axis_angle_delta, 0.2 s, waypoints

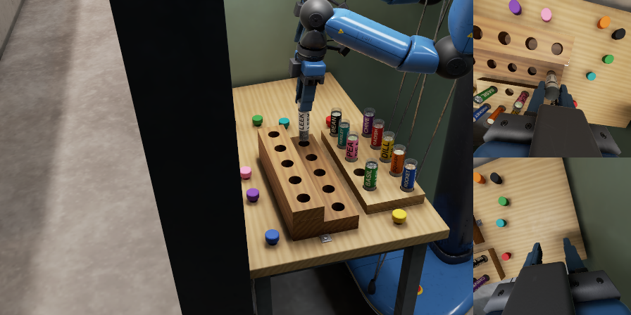R 342 -256 174, 29 -4 -96, -15 -99 0, 44. L 445 67 167, 13 -1 -99, -3 -100 0, 29. Base. Camera 808 1117 832, -14 -79 -60, -97 23 -8

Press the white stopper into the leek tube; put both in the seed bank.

right position: 0.0 0.0 0.0
left position: 0.0 0.0 -0.7; rotation: -0.96 -0.24 -0.16 0.2; gripper: 2.0
base: 0.0 0.0 0.0
